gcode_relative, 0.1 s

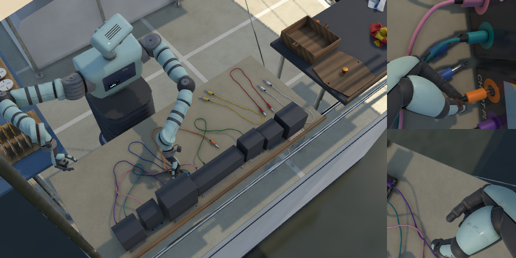R 438 -423 219, 56 66 -50, 18 -68 -71, 18, tips 13 18 105, 13 61 105, 5 37 62. L 689 -71 41, 71 -62 -33, 0 -47 88, 0, tips 12 -32 105, 13 -47 106, 6 -36 62. Base. Camera 1367 -400 1628, -45 30 -84, 60 80 -3

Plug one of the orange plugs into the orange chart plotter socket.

T1 G91 G1 X0.0 Y0.0 Z0.0 A0.0 B0.0 C0.0 S18.5
T2 G91 G1 X0.0 Y0.0 Z0.0 A0.0 B0.0 C0.0 S0.5
T2 M100 (thumb) 1.0 -3.0 -1.2
T2 M100 (index) 1.0 3.6 -2.1
T2 M100 (middle) 0.0 0.0 -1.0
